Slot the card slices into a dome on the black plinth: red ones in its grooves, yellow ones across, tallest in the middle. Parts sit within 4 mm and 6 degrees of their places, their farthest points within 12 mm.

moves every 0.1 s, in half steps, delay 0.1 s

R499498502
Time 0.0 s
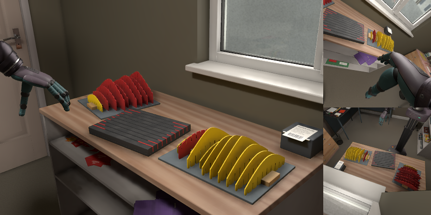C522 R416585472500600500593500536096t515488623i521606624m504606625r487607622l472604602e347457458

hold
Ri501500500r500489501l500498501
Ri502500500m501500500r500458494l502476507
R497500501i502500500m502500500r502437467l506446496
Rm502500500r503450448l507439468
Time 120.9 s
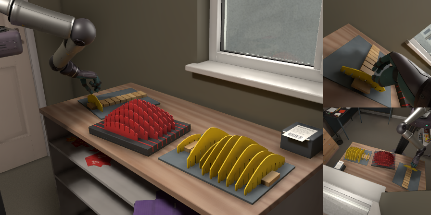C522 R412633653520597513581476553009t515534625i524559625m506559625r490540566l478539560e427547567

R494524497e498492530
R496532498e495498530
R499532499e494506520
R500524497t500506500i500495500m500495500
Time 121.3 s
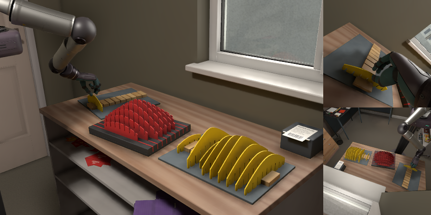C522 R411636653520597513581476553009t515534625i524559625m506559625r490540566l478539560e427546570

R500514497
R500508497t500506500i500494500m500495500
Ri499494500
Rt501506498i499497499m500497499
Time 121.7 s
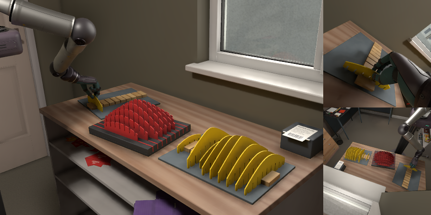C522 R411639653520597513581476553001t515539625i524555626m506555626r490540566l478539560e426547571

Rt501511496i498495497m500495497r500500498l500500497
Rt502515494i498494496m499493496r500500497l501500497
R499500499
Rt501513495r500500497l501501498
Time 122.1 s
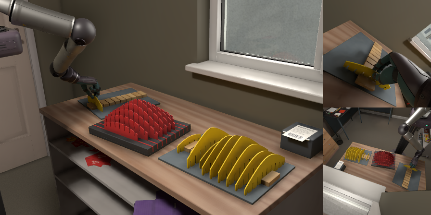C522 R411640653520597513581476553000t515541624i524555625m506554625r490540564l479539557e426547572

R499490499t501512495r500500497l501500498
R499476499l500500498
R503448494501502499500r500500497l500500498
R510420488500504500500e519456476
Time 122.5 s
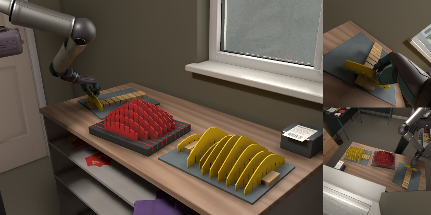C522 R411639653520597513581476553000t515541624i524554625m505554625r490540561l479540555e426547572

R526402470500512500500r500501497l500501498e525444457
R547398447501520501500e526440437
R564410425500528503500e523440420
R577424410500534503500r499501499l500501499e518444411
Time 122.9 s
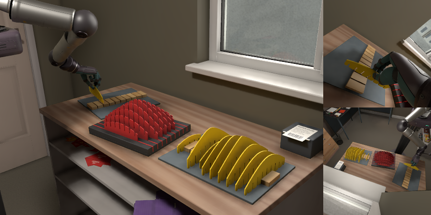C522 R415624649521597512584476548000t515541624i524554625m505554625r491541558l479541552e430538566

R585440403500538503500e511452407
R590452398500540503500e504458402
R592462396500540503500r500501499l500500499e498462402
R593468395498542504500e494462406
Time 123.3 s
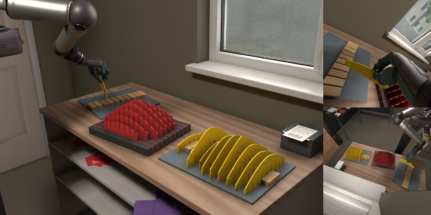C522 R429613633521597508593478530000t515541624i524554625m505554625r490541557l478542552e432530550

R592470393500542503500e488466409
R592472393500542503500e485464412
R593472395500542503500e482466417
R593472395500542503500e479468423
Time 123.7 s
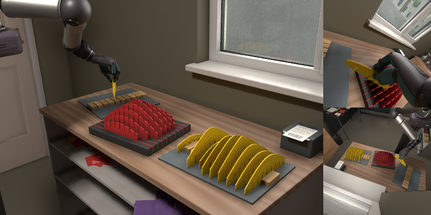C522 R444608615520598503598480507000t515541624i524554625m505554625r490542556l478541551e431523534

R592470396498542504500e478472430
R593470395500542503500e476472434
R593472395500540503500e477472444
R593472395500540503500e479474449
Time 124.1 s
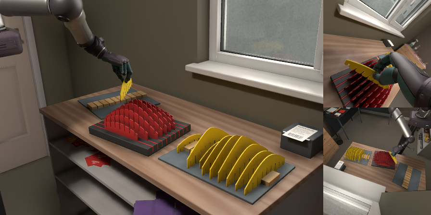C522 R460604598518598499597482483000t515541624i524554625m505554625r490542556l478541551e427518521

R593476395500542503500e481482457
R593480395501542504500e483490464
R592492393501542504500e488500476
R592506393500542503500e493506487
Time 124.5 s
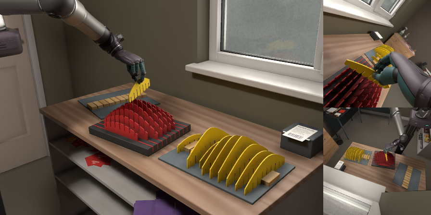C522 R477600580515599495590484460000t515541624i524554625m505554625r490542556l478541551e423515514

R582528406500538503500e499522499
R567552423499530501500e504538510
R544564447499520501500e505548514
R522564471
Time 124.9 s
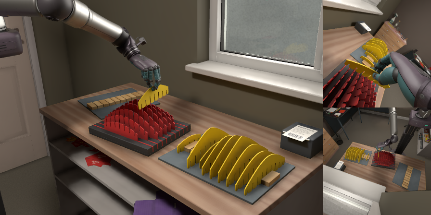C522 R491603563511599492579487441000t515541624i524554625m505554625r490542556l478541551e423518512

R506546489500504500500
R499524499
hold
hold
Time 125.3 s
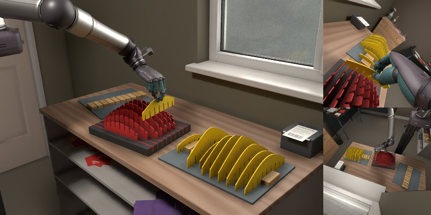C522 R494612560510599492577487437000t515541624i524554625m505554625r490542556l478541551e423523514

hold
hold
Rt500512496m500493496r500501500
hold
R496498501
